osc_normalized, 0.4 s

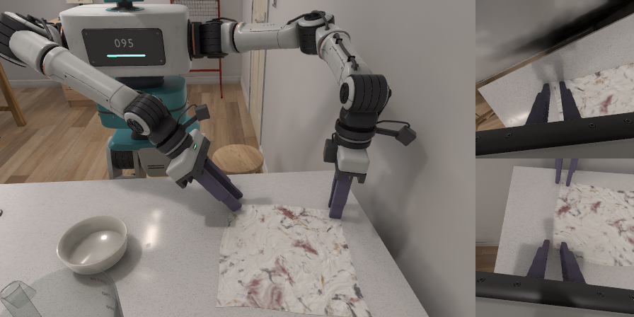R 495 269 18, 10 64 -76, 99 -16 0, 24. L 532 484 13, 1 0 -100, 96 -28 1, 21. Camera 986 234 453, -83 7 -55, 8 100 1

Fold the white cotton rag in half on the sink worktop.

[-0.002, 0.002, 0.000, 0.000, 0.000, 0.000, 0.81, 0.000, 0.000, 0.000, 0.000, 0.000, 0.000, 0.82]
